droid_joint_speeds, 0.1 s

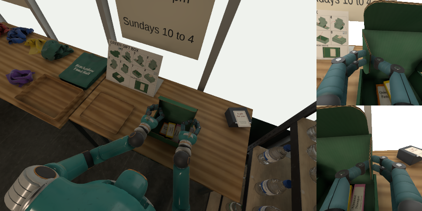R joints 20 3 -17 116 -19 -53 113, 564 -110 173, 97 8 -21, 8 -100 -2, 0, tips 0 -4 142, 12 12 145, -12 12 145. L joints 29 16 -34 116 -29 -66 139, 557 86 175, 98 -2 -20, -2 -100 0, 2, tips 0 6 141, 12 -14 145, -12 -13 144. Torso joints 483. Base. Camera 128 -106 904, 51 23 -83, 44 -90 2

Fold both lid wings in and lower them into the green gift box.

[-0.14, -0.02, -0.05, 0.12, -0.03, -0.03, -0.02, 1.00, 0.000, 0.013, -0.005, 0.000, -0.014, -0.002, 0.000, -0.012, -0.007, -0.15, -0.01, -0.06, 0.09, -0.12, 0.02, 0.02, 1.00, 0.000, 0.000, 0.000, 0.000, 0.013, -0.003, 0.000, 0.000, 0.000, 0.000, 0.000, 0.000, 0.00]
